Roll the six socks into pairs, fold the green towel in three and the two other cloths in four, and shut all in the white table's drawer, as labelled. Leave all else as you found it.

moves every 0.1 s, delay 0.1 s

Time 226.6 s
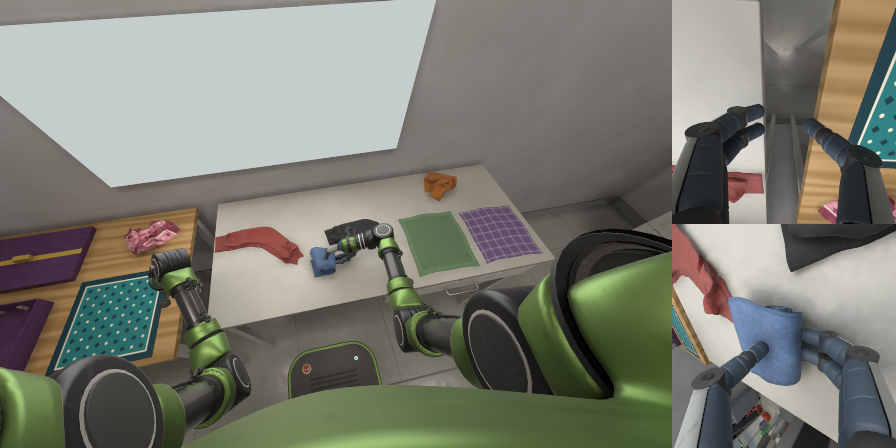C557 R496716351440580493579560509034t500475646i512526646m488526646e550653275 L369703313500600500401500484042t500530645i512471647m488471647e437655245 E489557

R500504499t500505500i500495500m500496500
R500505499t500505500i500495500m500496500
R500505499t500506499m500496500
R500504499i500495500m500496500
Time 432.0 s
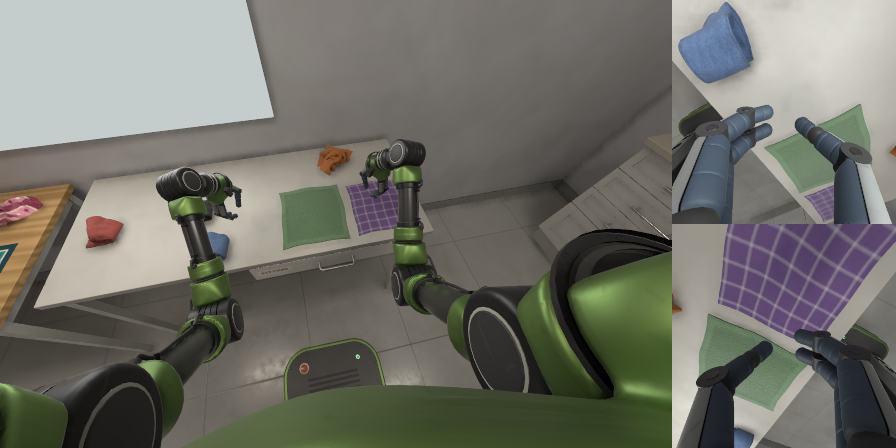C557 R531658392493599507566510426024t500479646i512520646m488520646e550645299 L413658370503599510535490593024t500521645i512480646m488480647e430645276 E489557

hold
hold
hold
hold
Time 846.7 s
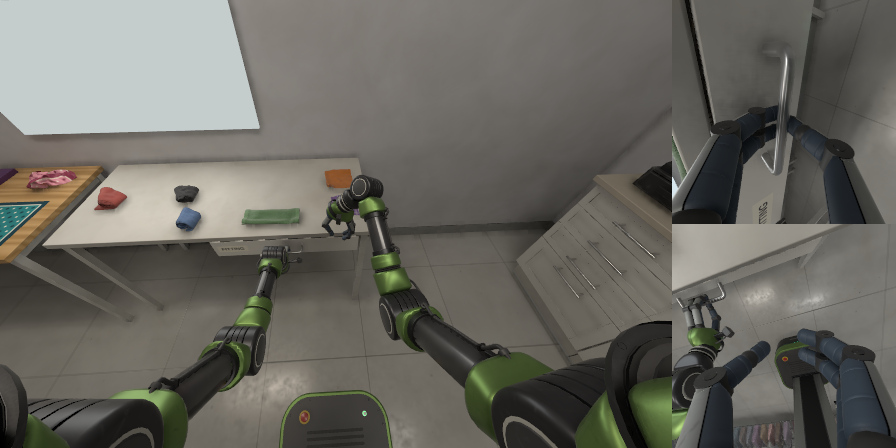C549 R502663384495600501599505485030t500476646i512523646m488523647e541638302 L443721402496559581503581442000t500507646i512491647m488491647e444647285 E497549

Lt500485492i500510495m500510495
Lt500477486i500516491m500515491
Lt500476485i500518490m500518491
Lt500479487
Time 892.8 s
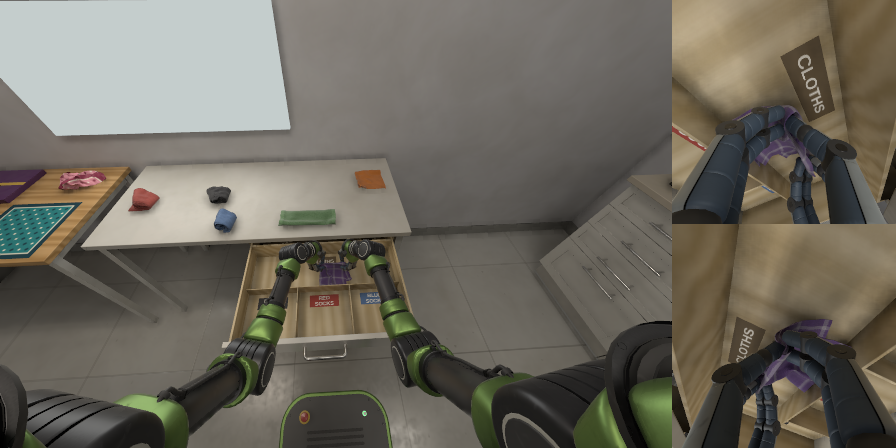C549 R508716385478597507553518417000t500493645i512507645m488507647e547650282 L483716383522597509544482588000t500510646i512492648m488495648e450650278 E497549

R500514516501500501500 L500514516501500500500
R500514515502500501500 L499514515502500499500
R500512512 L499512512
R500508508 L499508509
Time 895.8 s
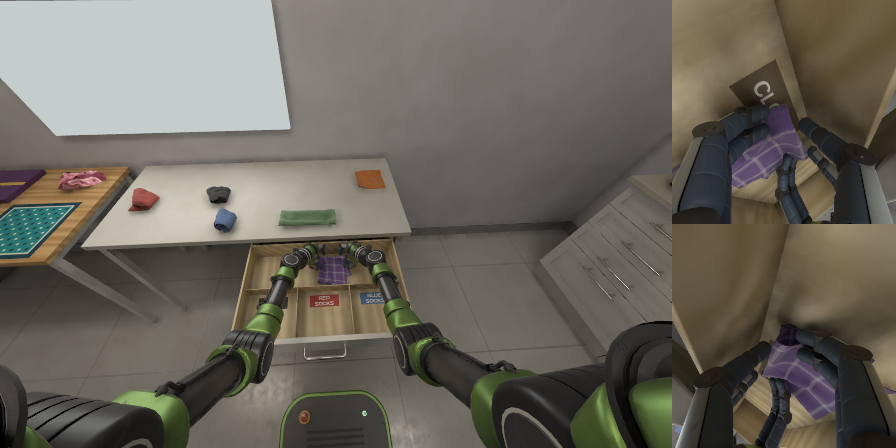C549 R508722396462587532543548424024t500479645i512520647m488520647e549649286 L483722395534587536535453581036t500527645i512474647m488475647e449648282 E497549

R503494491492498501500t500505500i500494500m500495500 L501494494491498499500m500483500
R503494490491498501500t500505500i500494500m500495500 L501494493489498499500i500489500
R503495490491498501500t500505500i500494500m500495500 L501495493489497498500i500492500
R503496490490498501500t500505500i500494500m500495500 L501496493489497498500i500497500
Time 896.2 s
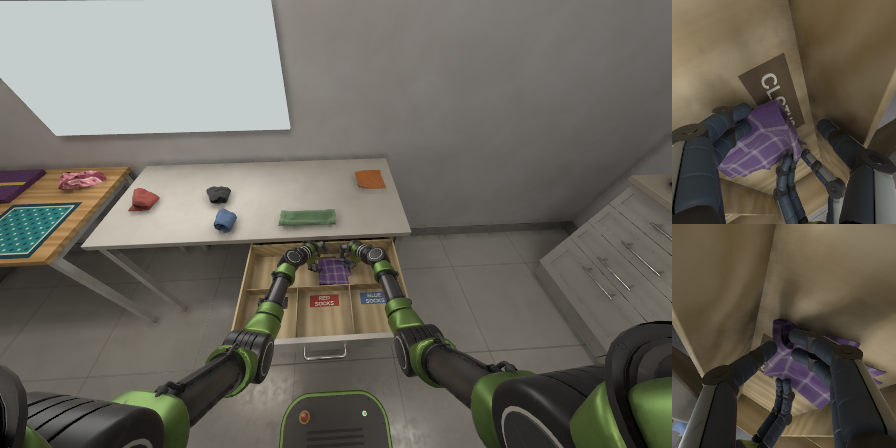C549 R509721394460589524545541421012t500485645i512513647m488514647e549649285 L484721394535590527533461586073t500546645i512456647m488456647e449648282 E497549

R503496490490498501500t500505500i500494500m500495500 L501496493489497498500
R503497490490498501500t500505500i500494500m500495500 L501497493489497498500i500501500
R503498489491498501500t500505500i500494499m500495500 L501497493489497497500
R503498489491499501500t500505500i500494499m500495500 L501498493489496497500
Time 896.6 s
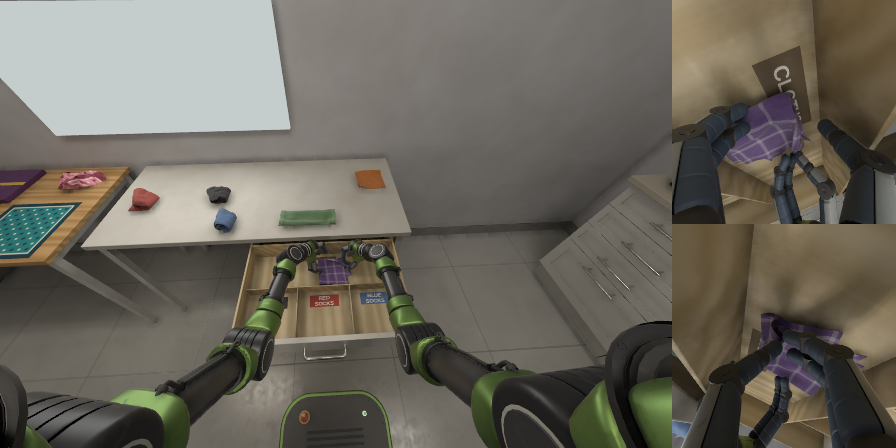C549 R510720390459590512546532417000t500491645i512506647m488508647e550649287 L484720391537592516529472592075t500547645i512454647m488455647e449647284 E497549

R503499489491499501500t500505500i500494500m500495500 L500499493488496497500
R503500490490499502500t500505500i500496500m500495500 L500500493488496497500
R503501490490499502500t500505500m500495500 L501501493489496497500
R503502490490499502500t500506497i500495497m500495498 L501501493489496497500
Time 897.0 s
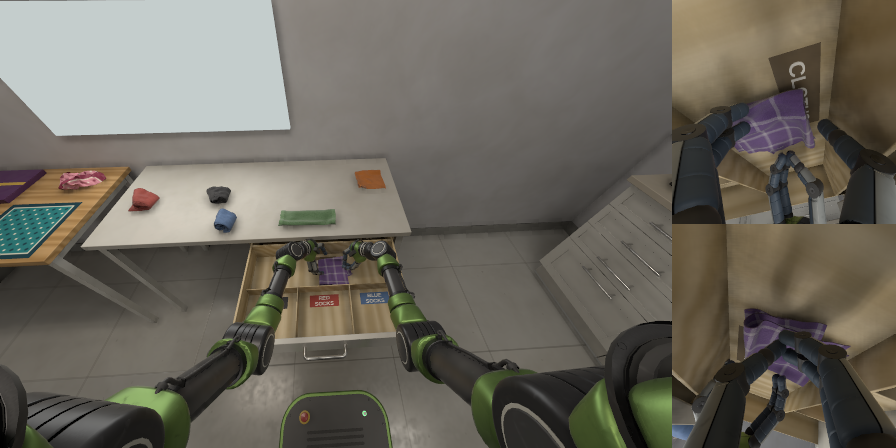C549 R511720387457590503546525415000t500494646i512503648m488504647e550648287 L484720389539592507524483596075t500547645i512454647m488455647e449646286 E497549

R503502490490499501500t500501499i500501499m500500499 L501503492489496496500
R502502490491499501500t500500499 L501504492489496496500
R502504489491499501500 L501504493490496496500
R503505489491499502500t500501499i500499499 L501505493490496496500
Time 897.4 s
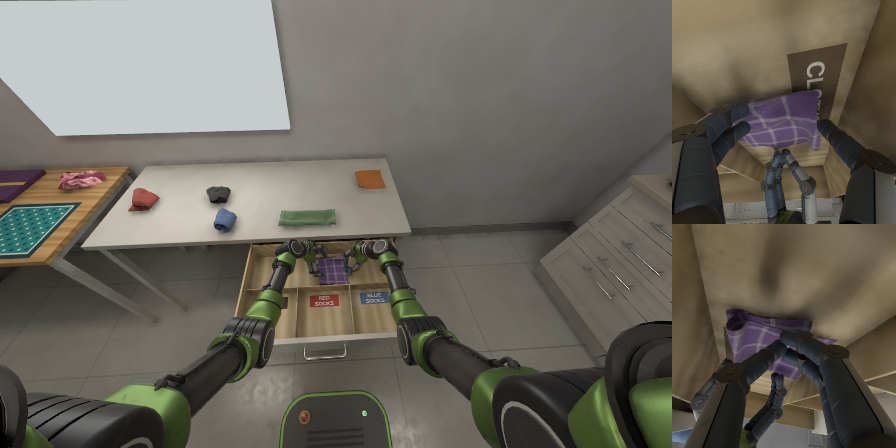C549 R512721383456589492547516413000t500494646i512504647m488505647e551647290 L485721386543590497519494598075t500547645i512454647m488455647e449645288 E497549

R503505490491500502500t500502499m500498499 L501506493490495496500
R503505492492500502500 L501506493491496496500
R502504493494500501500t500502499i500498499 L500504495493497497500
hold
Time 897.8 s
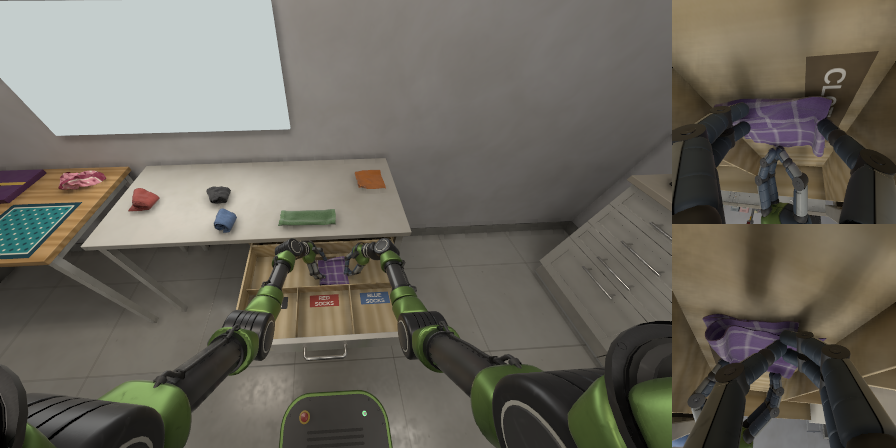C549 R513723380454587483547508412000t500495646i512504647m488504647e551645293 L485724384548587489514505599075t500547645i512454647m488455647e449642292 E497549

hold
Rt500510496i500490497m500492497
Rt500514494i500487496m500488496 L500499499
Rt500515493i500487495m500488495
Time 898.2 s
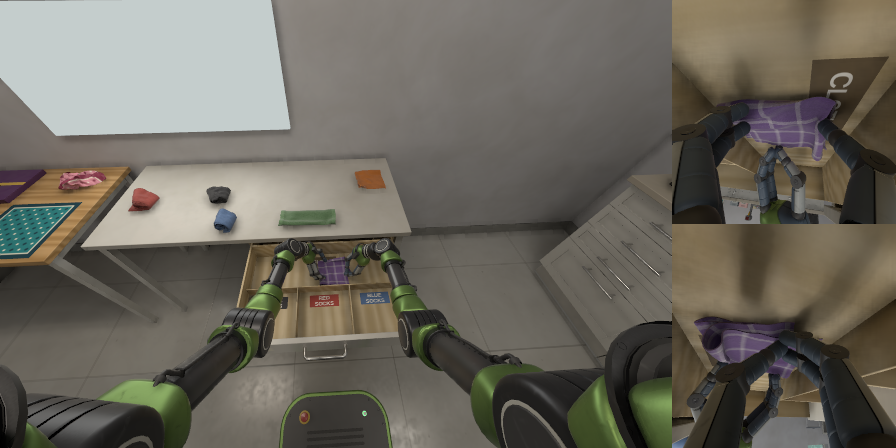C549 R513724380454587482547507412000t500496645i512502647m488503646e552645293 L485724384549587488513506599075t500547645i512454647m488455647e449642293 E497549

hold
Lt500500501
hold
hold
hold
hold
hold
hold
Lt500500499
hold
hold
hold
hold
hold
Lt500499500
hold
hold
hold
hold
Lt500500501
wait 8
Lt500500499
hold
hold
hold
hold
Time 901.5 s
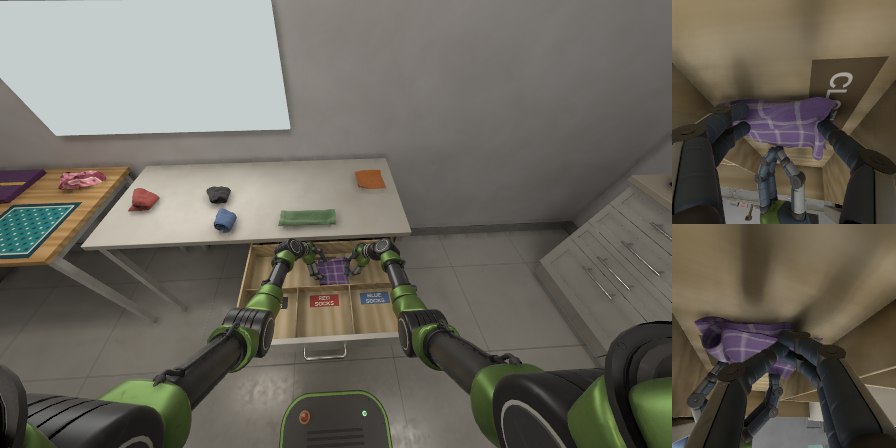C549 R513724380454587482547507412000t500497645i512502647m488502646e552645293 L485724384549587488513506599076t500547646i512454647m488455647e449642293 E497549

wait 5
Lt500501501
hold
hold
hold
Lt500499500
Lt500498500i500502500m500502500
Lt500494500i500505500m500505500
Lt500492500i500507500m500507500
hold
Li500505500m500505500
Lt500497500i500504500m500504500
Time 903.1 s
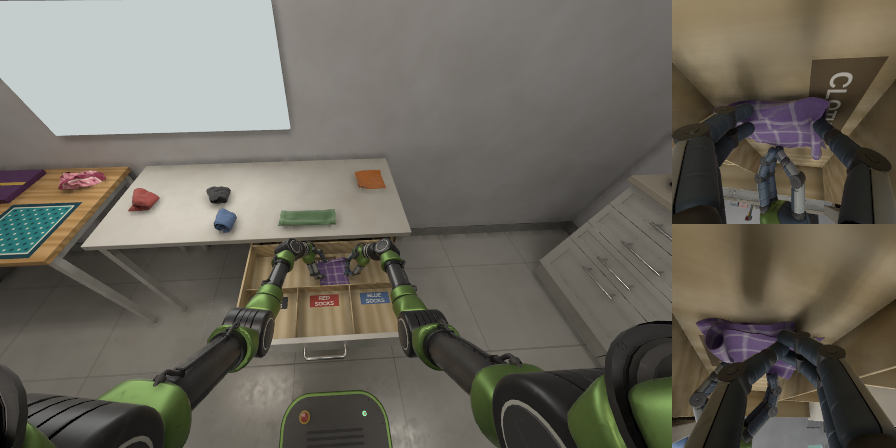C549 R513724380454587482547507412000t500497645i512502647m488502646e552645293 L485724384549587488513506599062t500540646i512460647m488461647e449642293 E497549

hold
hold
Li500502500m500502500
hold
hold
Lt500499500
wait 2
Li500501500
R500500500 L501500499
R500501501 L502503499
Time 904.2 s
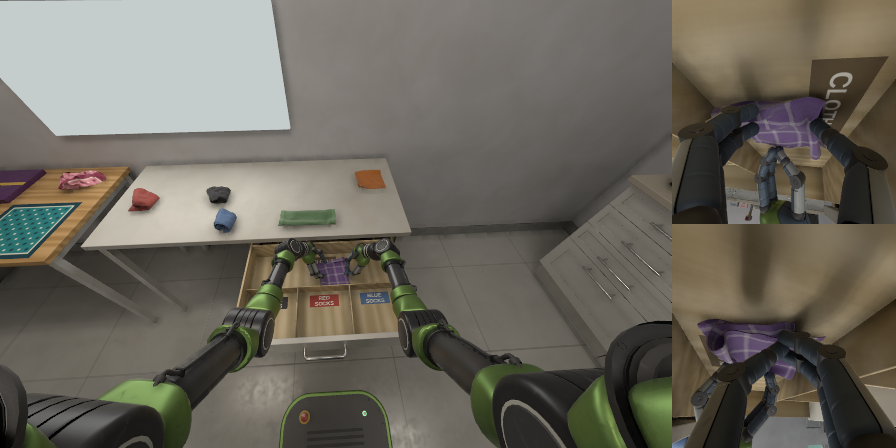C549 R513724380454587482547507412000t500497645i512502647m488502646e552645293 L485724384549587488513506599056t500538646i512465647m488465647e449642293 E497549

R500502502 L503505499m500501500
R500504502 L502505499
R500505500 L501504498
R500505499 L500504498
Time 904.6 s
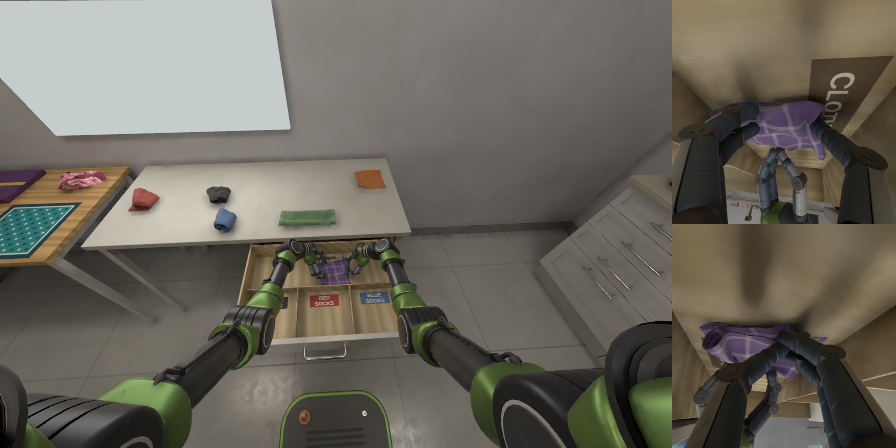C549 R513724381453587482547507412000t500497645i512501646m488502646e551644296 L486725384549587488513506599055t500537646i512465647m488466647e449641295 E497549

Ri500489495
hold
hold
L500504498
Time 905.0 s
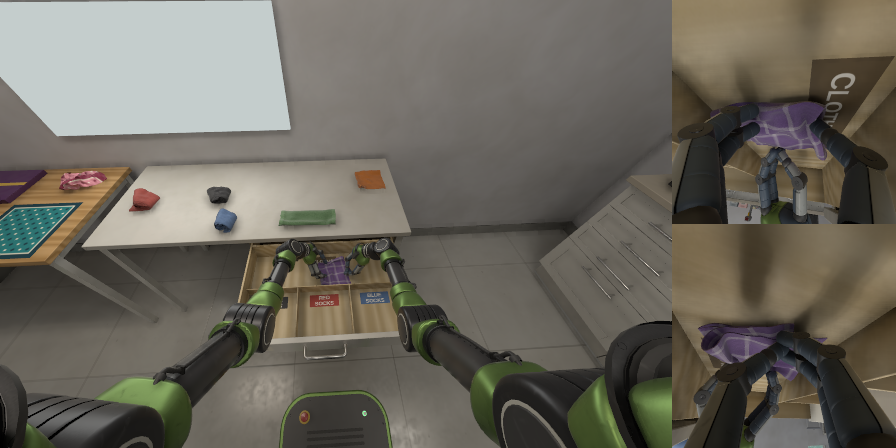C548 R513725381453587482547507412000t500497645i512501646m488502646e551644297 L486725385549587488513506599055t500537646i512465646m488466647e449640296 E497549

hold
R500504497
R500504495
R500504493
R500504492 Lt500499500
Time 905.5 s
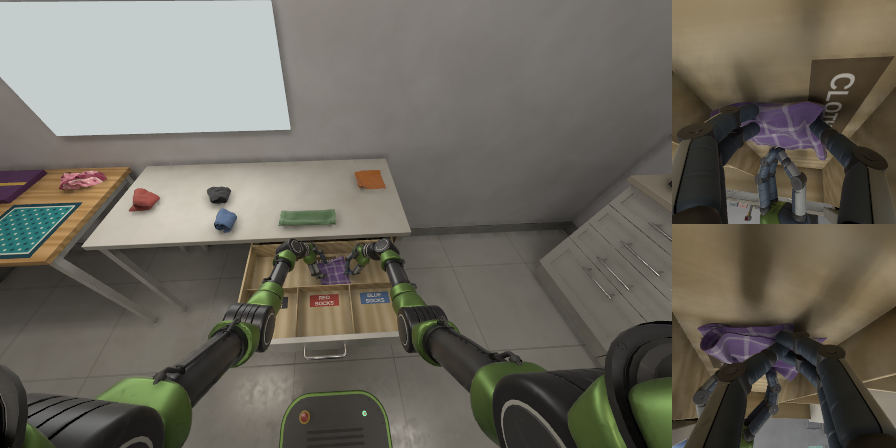C548 R513725381454587482547507412000t500497645i512500646m488502646e552644296 L486725385549586488513507599055t500537646i512464646m488466647e449640296 E497549

R499504490499500500500
R499504490
R499504489 L500504497
R499504490
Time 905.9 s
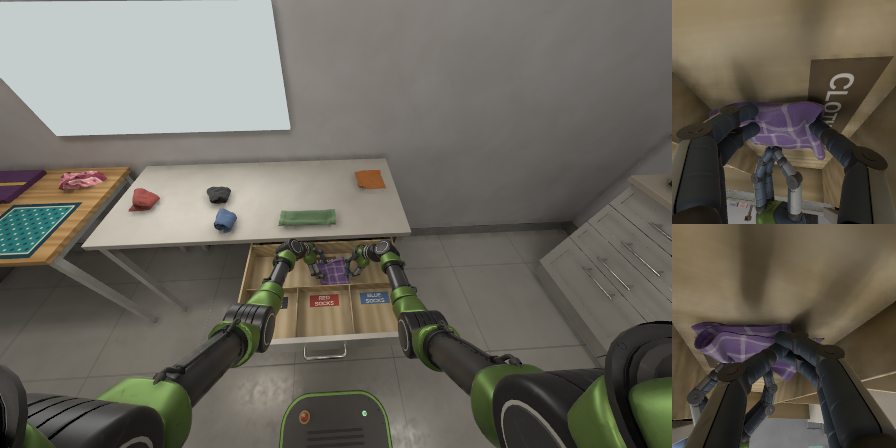C548 R513725379454587482547507412000t500497645i512499645m488502646e552646293 L486725385549586488513507599055t500537646i512464646m488466647e449640296 E497549

R499504491
hold
hold
hold
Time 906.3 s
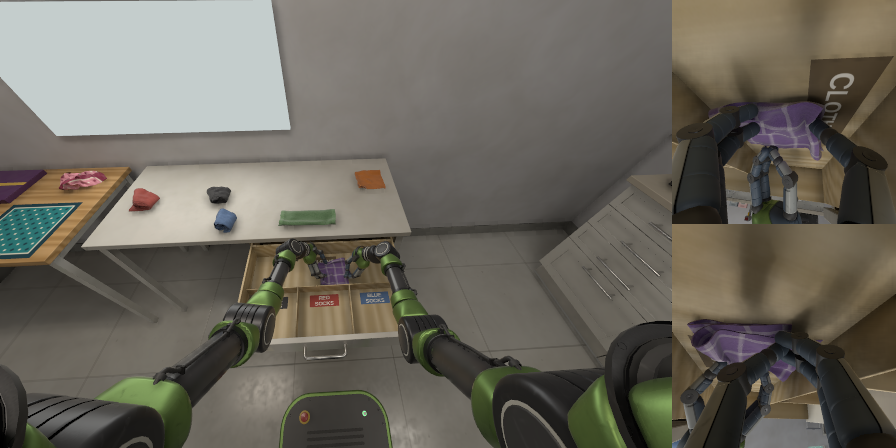C548 R513725378454587482547507412000t500497645i512499645m488502646e552647291 L486725385549587488513507599055t500537646i512464646m488466647e449640296 E497549

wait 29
R500498498 L500503497
R500494500 L500502497
R504493502
R507495505 L500501497
R508499504
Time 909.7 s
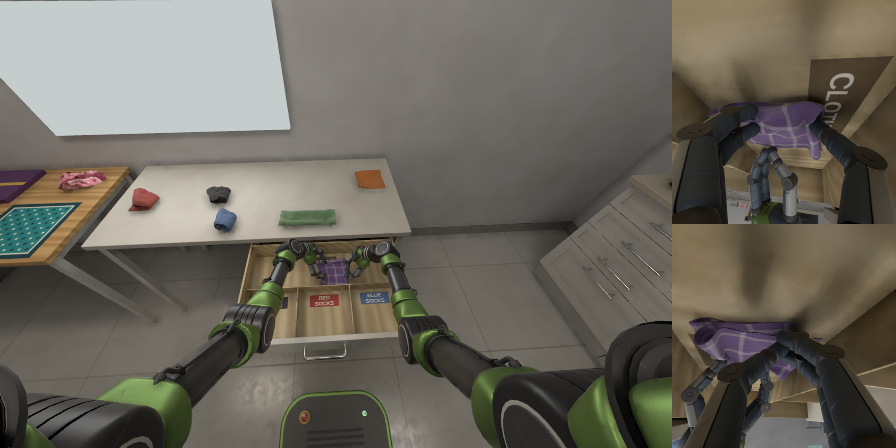C549 R513724377454587482547506412000t500497645i512500647m488502646e552647291 L486725385549587488513507599055t500537646i512464646m488466647e449641295 E497549

R505502502
L500501498
R500501499t500498500i500504500m500502500
Rt500507497i500495498m500494498
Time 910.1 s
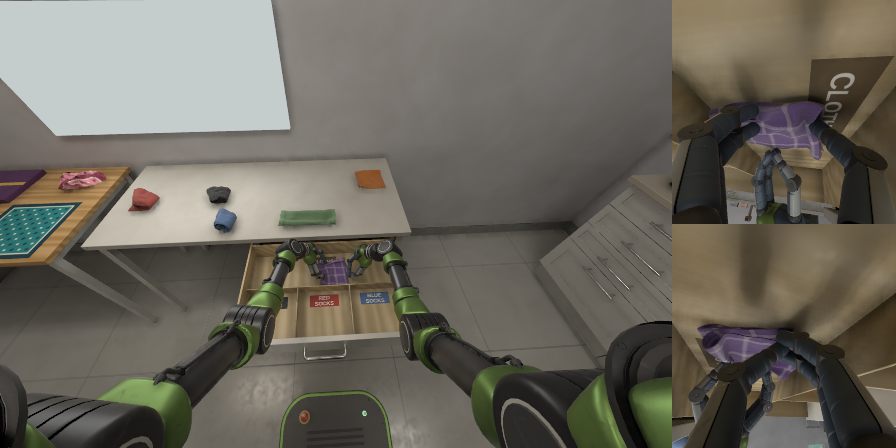C549 R515724378454587482547506412000t500497645i512500647m488502646e552646292 L486725384549587488513507599054t500537646i512464646m488466647e449641295 E497549

Rt500511495i500490496m500491496
Rt500514494i500488495m500489495
hold
hold
hold
Rt500512493
hold
hold
Rt500512494
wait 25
R500500499
hold
R499501497
R499500495
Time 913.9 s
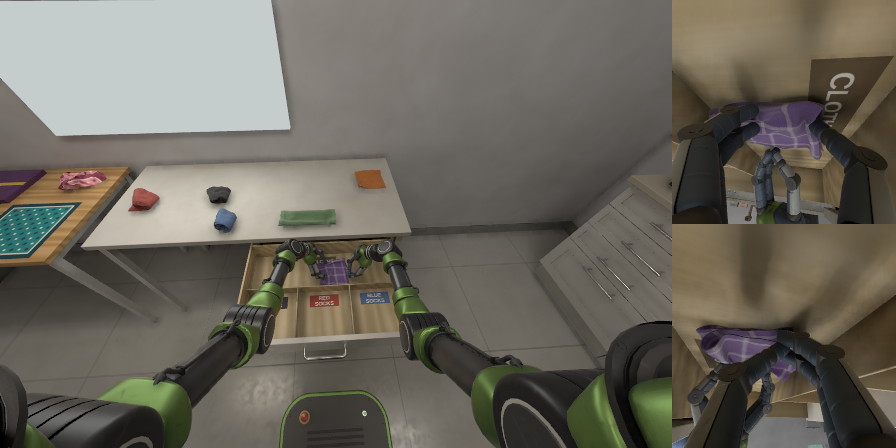C549 R515724378454587482547506412000t500498645i512501647m488502647e552646292 L486725384549587488513507599054t500537646i512464646m488466647e449641295 E497549

R499500492
R499500491
R499500491
R499499491
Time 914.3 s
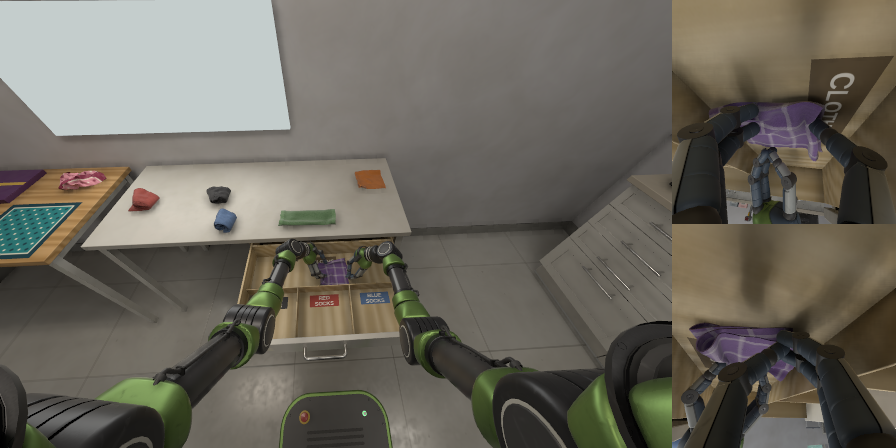C549 R515724376454587482547507412000t500498645i512501647m488502647e552647289 L486725384549587488513507599054t500537646i512464646m488466647e449641295 E497549

R499500491
R499499492
hold
hold
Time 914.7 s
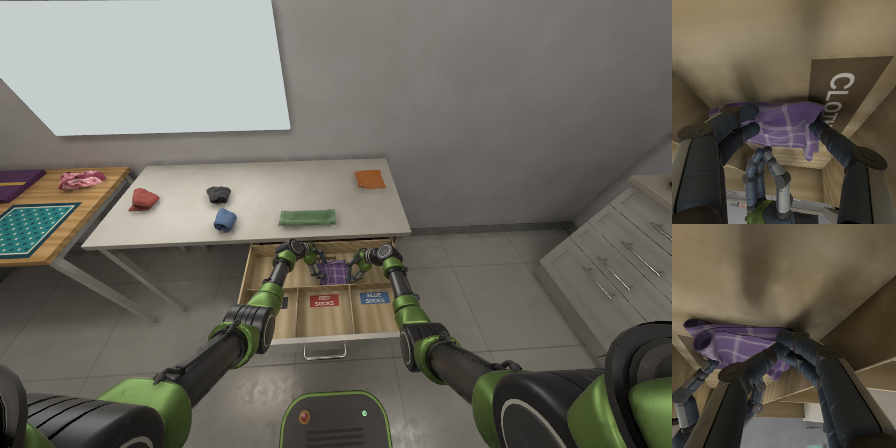C549 R514724374454587482547506412000t500498645i512501647m488502647e552649287 L486725384549587488513507599054t500537646i512464646m488466647e449641295 E497549

hold
R500500499
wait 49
R500500498499499500500
R499500496498499499500
R499500495498498499500
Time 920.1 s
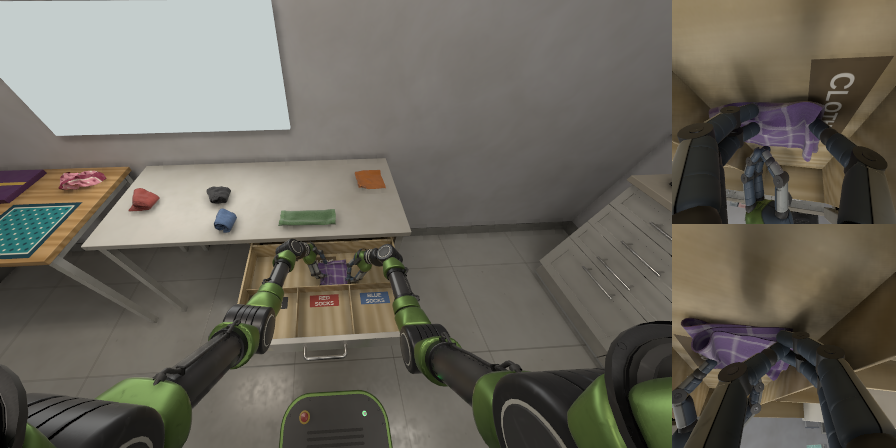C549 R514724373454587481547506412000t500498645i512501647m488502647e552649286 L486725384549587488513507599054t500537646i512464646m488466647e449641295 E497549

R498500494498498498500
R498500494497498498500
R497500494 Li500502500m500501500
R497499495497499499500
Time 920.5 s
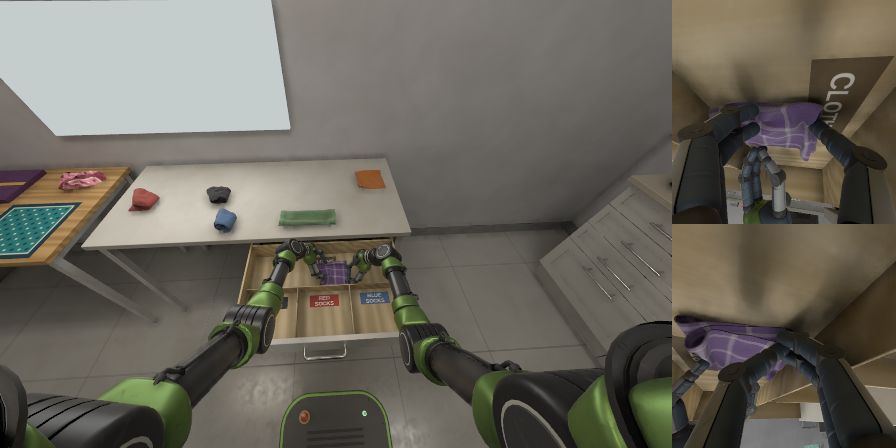C549 R514724371456587477549502413000t500498645i512501647m488502647e552649287 L486725384549587488513507599054t500536646i512465646m488466647e449641295 E497549

R496500494497498499500
R496500494497498498500
R495500495
R496500496498499499500
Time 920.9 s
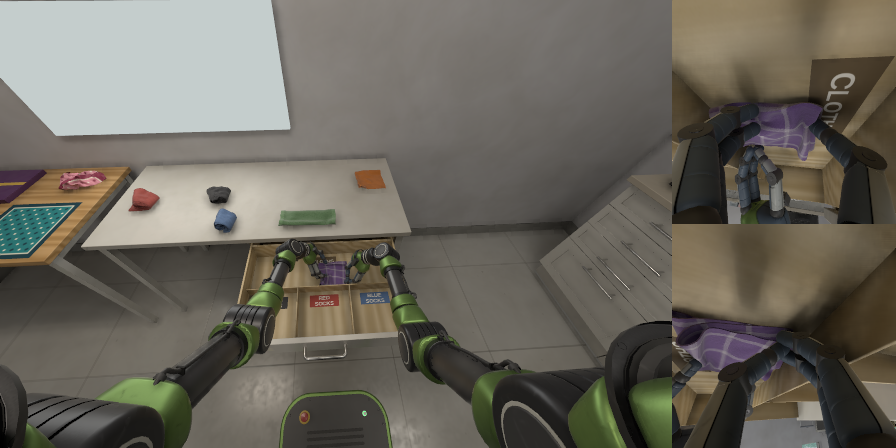C549 R513724370458587474551499414000t500498645i512501647m488502646e551648287 L486725384549587488513507599054t500536646i512465646m488466647e449641295 E497549

R497500496
hold
hold
hold
R500495498 L500496499
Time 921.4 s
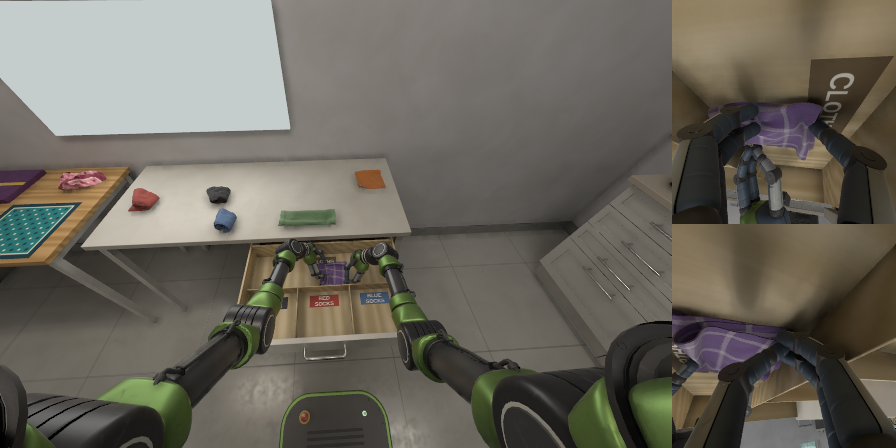C549 R512724370458587472552497414000t500498645i512501647m488501646e551648288 L486725384549587488513507599054t500536646i512464646m488466647e449641295 E497549

R500490498 L500491499
R502483500 L500484500
R503479501 L500479499t500499500
R505476503 L498476500501501500500m500501500
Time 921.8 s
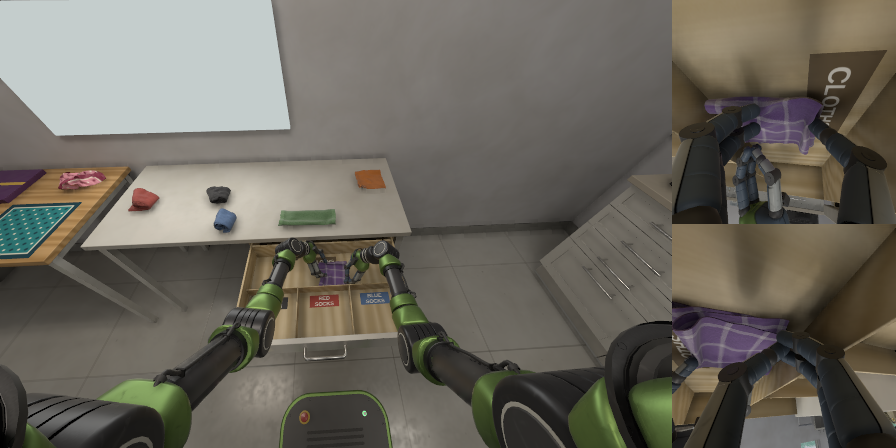C549 R513721369458587472551497414000t500498645i512501647m488502646e551649286 L486722384549587488513506599053t500536646i512466646m488466647e449642293 E497549

R505476504m500490495 L497476499500502500500t500503500i500496500m500496500
R506476506t500497500i500503500m500502500 L494476499500504500500t500511500i500488500m500488500
R506477507 L493476499500506500500
R507477507 L491477499500508500500i500492500
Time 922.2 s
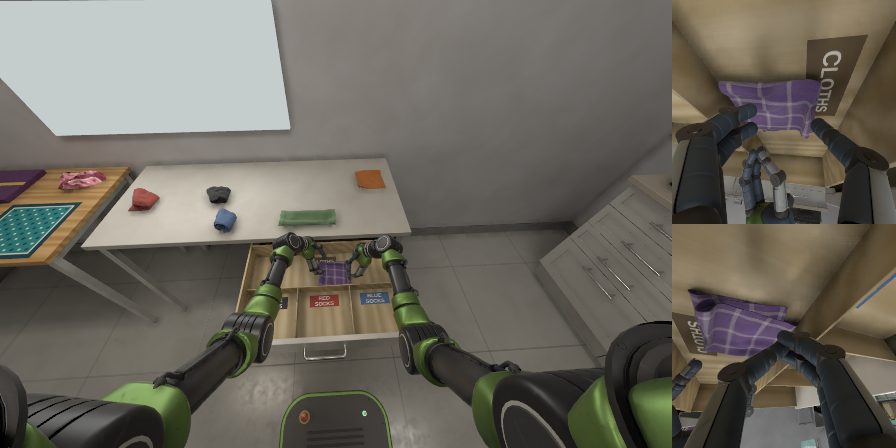C549 R515712371458587473551498414000t500496645i512503647m488503647e552649286 L484714384548587486517506598069t500544646i512458647m488458647e448643290 E497549

R507478507t500502499i500500499m500499499 L490478499500509500500
R506482506 L491482498500508500500
R504487505t500501500 L493486498500507500500
Rt500501500
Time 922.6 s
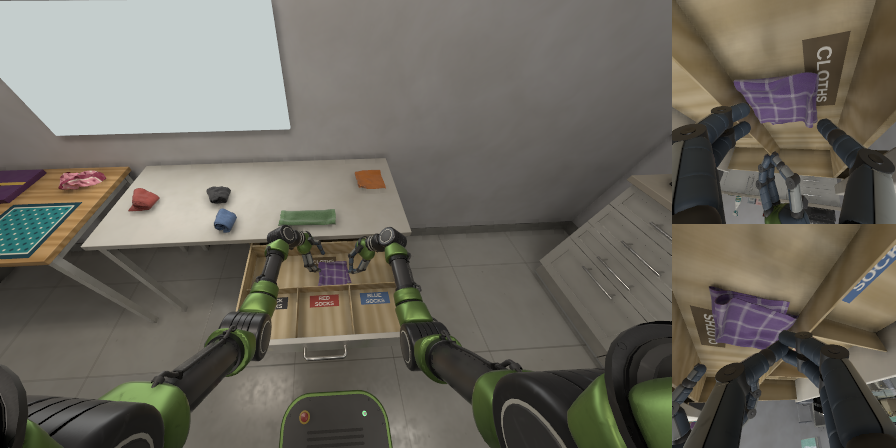C549 R517706374458587473551498414000t500496645i512503646m488504646e553648288 L482708384546587482526506596074t500546646i512455647m488455647e447643291 E497549

R501496501 L498496499
hold
Rt500500499
Rt500500499i500500499
Ri500500499
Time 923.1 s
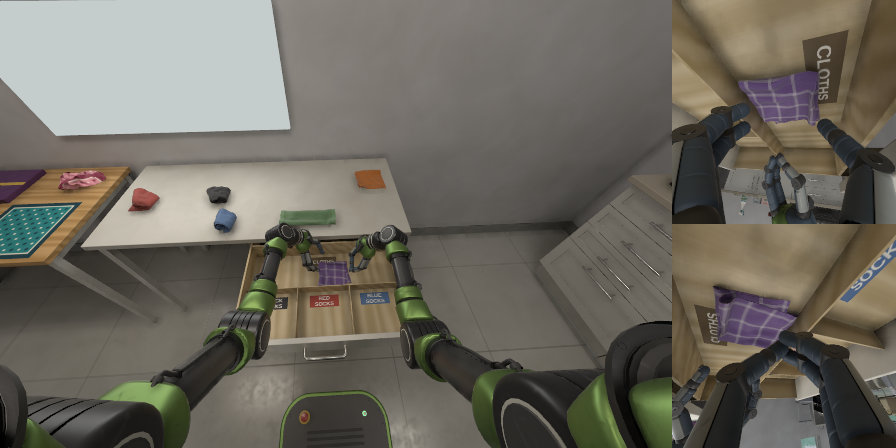C549 R517706374458587473551498414000t500496644i512503646m488504646e553648288 L481707384546587481527506596074t500546646i512455647m488455647e446643292 E497549

Rt500501500i500499500
R499494500502500499500t500499500i500502500m500501499 L500494499501501501500t500492500i500508500m500508500
R497485503503500498500t500490501i500510501m500509500 L501484499503503502500t500489500i500512500m500512500
R495473507506500497500t500481501i500519501m500518501 L502471500505506504500t500489500i500512500
R493463512508500496500t500479501i500522501m500516501 L504460500507508505500t500488500i500512500m500512500
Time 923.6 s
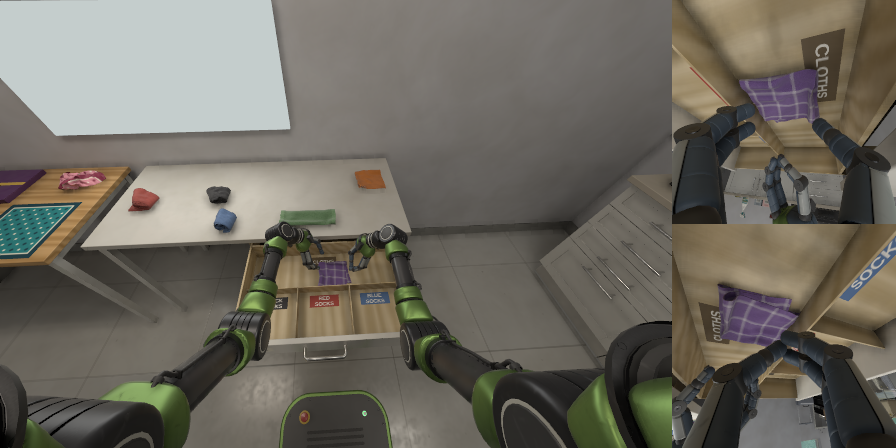C549 R516702375460588475551499414006t500488645i512511646m488510646e552648287 L481703384544588482530504595056t500537646i512464647m488464647e447643291 E497549

R491457516509500495500t500485500m500516500 L504454502509509506500t500498500i500501500m500502500
R491455520510500494500t500492500i500508500m500509500 L505452502510509507500t500493498i500505499m500506499
R490455524510501494500t500497500 L505454504510508507500t500495500i500505500m500505500
R490456527510501495500 L505455505509507506500t500494499i500505499m500505499
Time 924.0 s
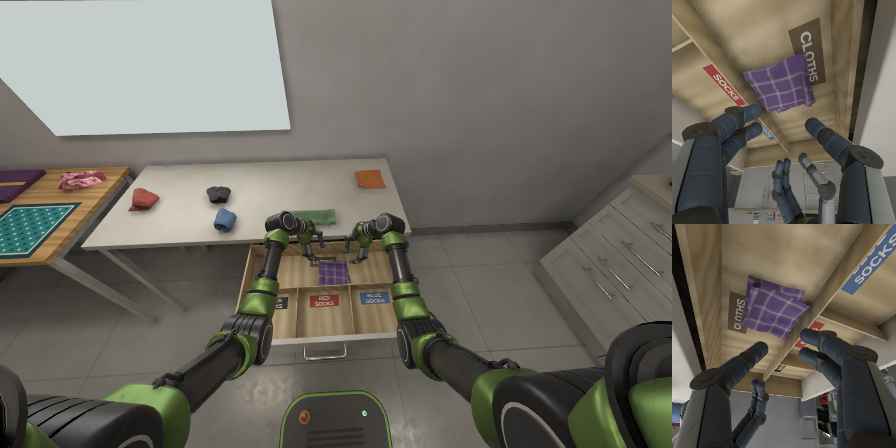C549 R514688382466593485551505414035t500473645i512526647m488525646e550647289 L483688385535593488539497592042t500530645i512470646m488471647e448644289 E497549

R491459529509501495500 L504458510509505506500t500498500i500502500m500503500
R491461532509501495500 L504460516509504505500t500497500i500502500m500503500
R492464534508501495500 L504463524509503505500t500493498i500505499m500506499
R492466537508501495500 L503465531508503504500t500499500i500501500m500501500
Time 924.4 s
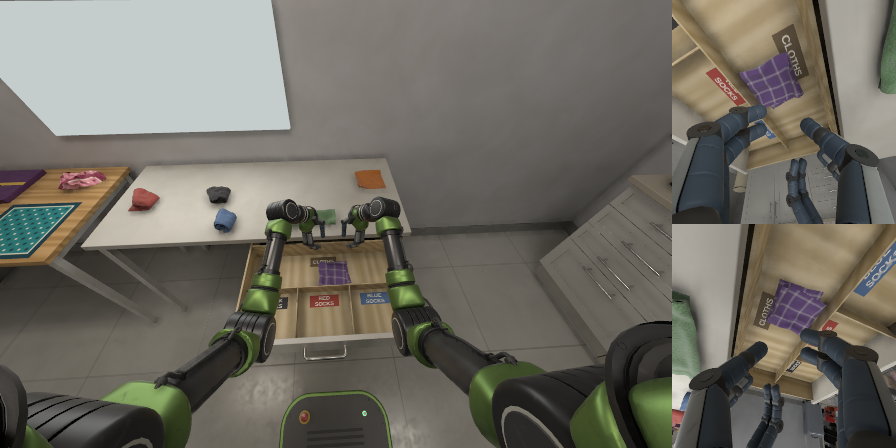C549 R511675393471596495551511415035t500473645i512526647m488525647e547643297 L484675390529596496545490589033t500525645i512474646m488475646e450642293 E497549

R492469538508501496500 L502469537508502504500t500502500m500499500
R493472539507501496500 L502472541507502504500
R494475538507501497500 L502475543507501504500t500502501i500499501
R495477538506501497500 L502477545506501503500
